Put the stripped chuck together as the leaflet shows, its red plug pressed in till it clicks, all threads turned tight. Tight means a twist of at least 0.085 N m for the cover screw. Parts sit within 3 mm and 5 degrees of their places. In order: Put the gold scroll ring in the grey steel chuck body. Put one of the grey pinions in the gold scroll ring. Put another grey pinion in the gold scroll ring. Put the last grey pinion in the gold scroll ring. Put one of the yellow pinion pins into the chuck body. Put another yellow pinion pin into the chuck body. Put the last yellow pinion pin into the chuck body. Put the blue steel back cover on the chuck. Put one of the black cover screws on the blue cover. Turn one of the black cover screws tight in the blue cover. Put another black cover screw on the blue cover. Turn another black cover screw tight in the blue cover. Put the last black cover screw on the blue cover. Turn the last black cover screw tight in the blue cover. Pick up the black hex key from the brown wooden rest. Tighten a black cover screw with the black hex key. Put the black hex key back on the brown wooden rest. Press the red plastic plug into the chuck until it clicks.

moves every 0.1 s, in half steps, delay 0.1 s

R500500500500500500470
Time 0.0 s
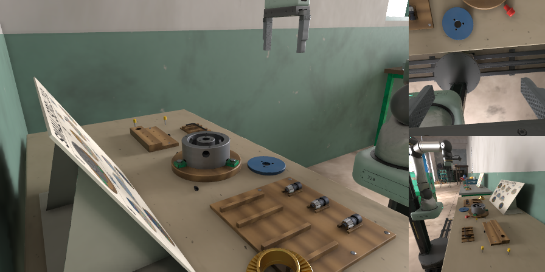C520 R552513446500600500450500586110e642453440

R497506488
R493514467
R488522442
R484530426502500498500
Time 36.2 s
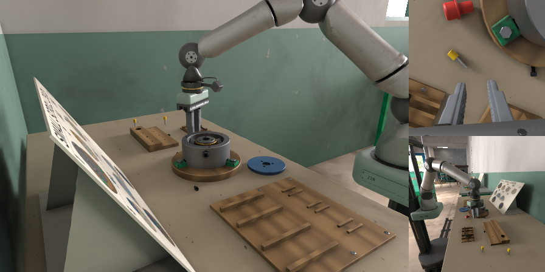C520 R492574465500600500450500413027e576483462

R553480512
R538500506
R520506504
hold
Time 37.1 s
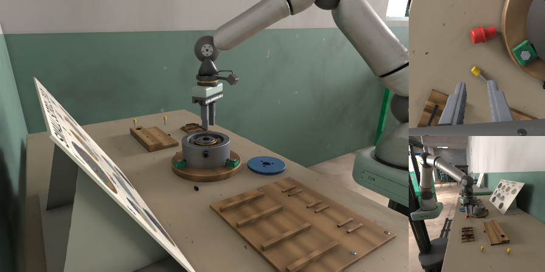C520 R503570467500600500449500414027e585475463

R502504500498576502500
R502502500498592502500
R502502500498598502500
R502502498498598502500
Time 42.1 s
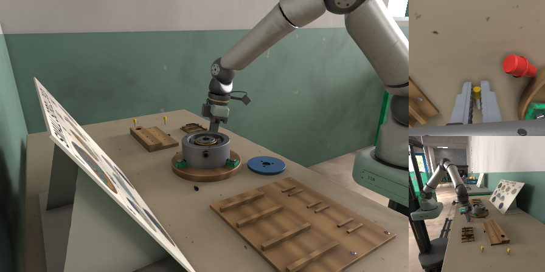C520 R505584467483599497519500402010e578479424

R505464486514426501500
R506470484516410504500
R508474481516400504500
R508476479518398502500
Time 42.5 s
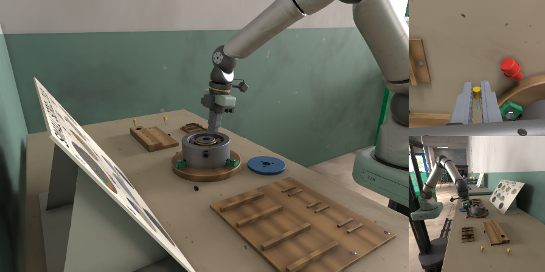C520 R506575465483598497564509424010e584473427

R508476477518398502500
R508476477518398504500
R511476475521398506500
R509476475529402513500
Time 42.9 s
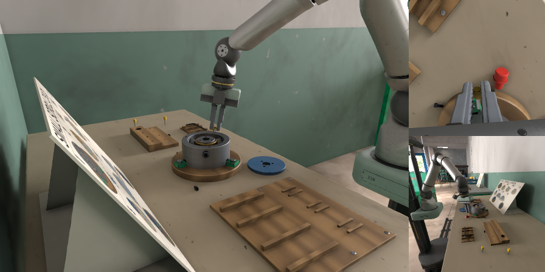C520 R508570460483598497598517493010e591468431

R504478476538406522500
R502476478547410529500
R500474480555416534500
R500476478559420534500
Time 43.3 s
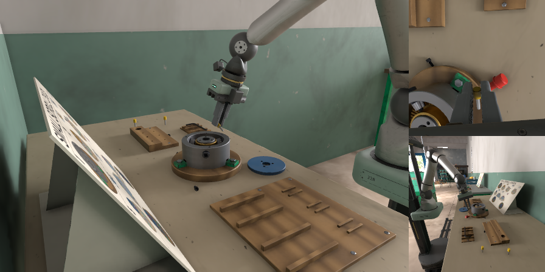C520 R509566455470595506579522558010e603461432

R500476478559424534500
R499474474555426536500
R499474470548430537500
R500476466534440542500
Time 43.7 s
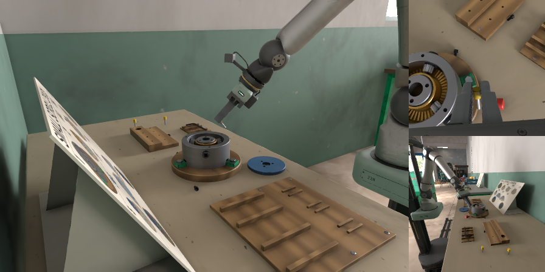C520 R509559449435574515518496598010e615457428

R502478466516452544500
R501480470493464548500
R501484470475472548500
R503490472467478543500
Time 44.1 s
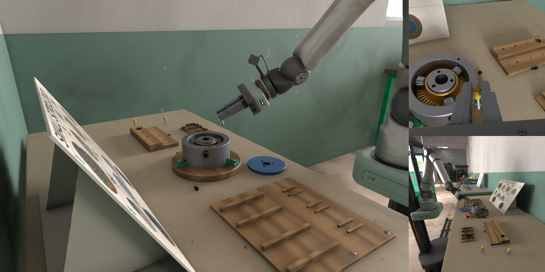C520 R510555442412547495485483597010e616457425

R504496476468482535500
R504510484477486524500
R501522492489492513500
R498516498495498506500
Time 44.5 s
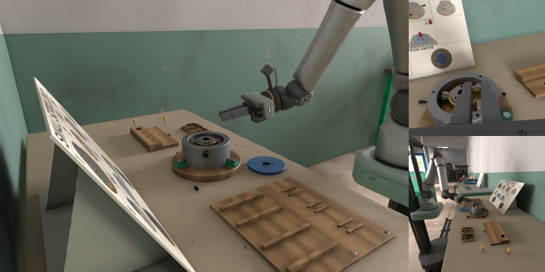C520 R511554438405522476475498597010e600464422

R500506500
hold
hold
R498500500
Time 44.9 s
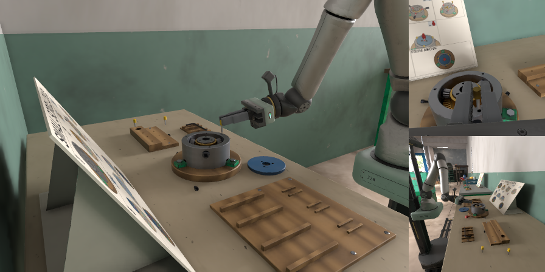C520 R511557437405517474473500596010e595467421

R498502500
R498506500
R500510500
R500510500
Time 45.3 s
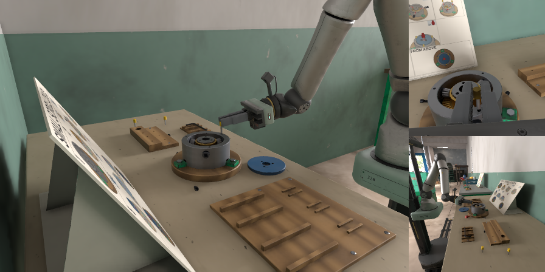C520 R511558437405517474473500596010e594467420

R500508500
hold
hold
hold
R500510500
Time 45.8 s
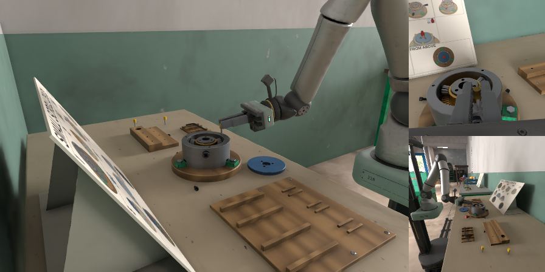C520 R511559437405517474473500596010e592469420

R500518500
R500520500
R500518500
R500512500
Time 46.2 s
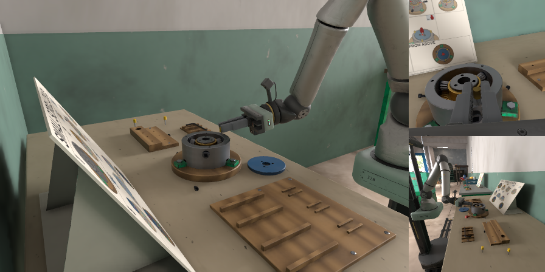C520 R511562437405517474473500596010e589471419

hold
hold
R500502500500498500516
hold
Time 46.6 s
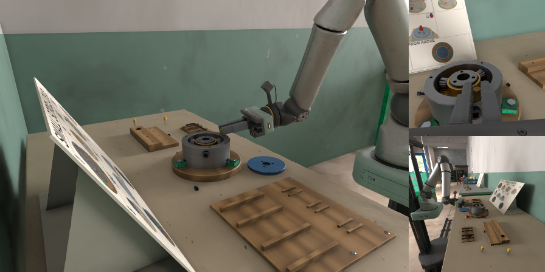C520 R511563437405517474473500596010e588472418

R498500500500500500500
hold
R500496502
R499478506
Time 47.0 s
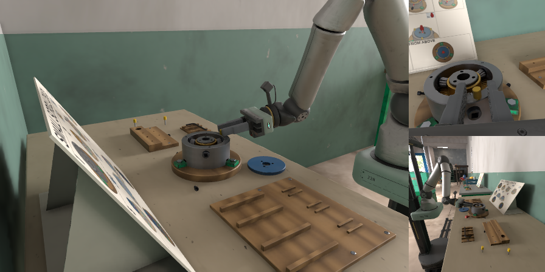C520 R511564437405517473473500596026e587473419

R493458513498500500500
R476456540494502499500
R458468574488502497500
R446480597486502495500
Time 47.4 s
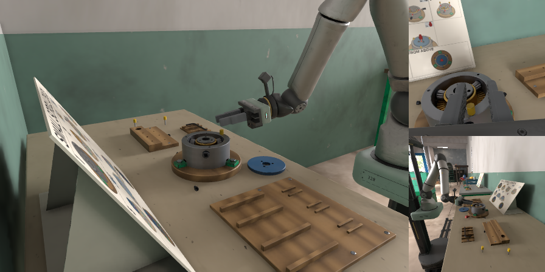C520 R508557441405517473473502596026e592468423

R441488608488504495500e452526537
R441498606497508492500e455528528
R443504603507514487500e468522519
R450506597522524482500e484514500
